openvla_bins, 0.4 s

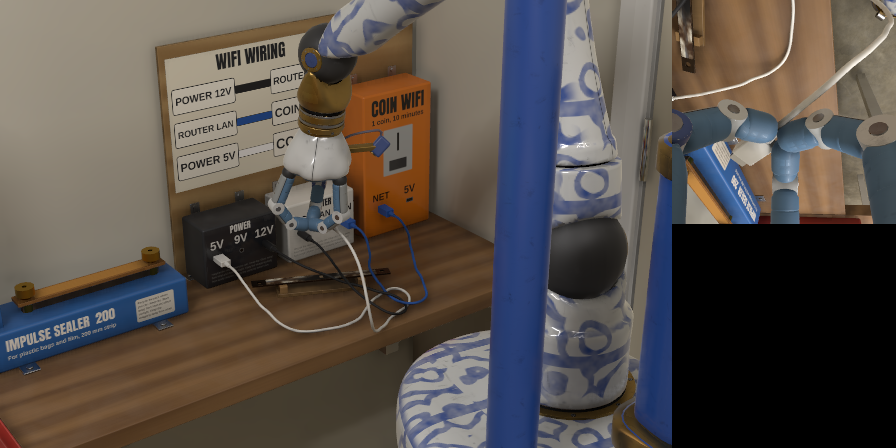R -34 6 1496, -10 87 49, -13 48 -87, 3, tips 0 -13 133, 2 3 132, -9 6 132. Base. Camera 790, -2 -91 -41

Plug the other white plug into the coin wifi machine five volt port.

200 100 169 137 158 141 0 128 129 128 127 127 127 129 128 127 128 128 128
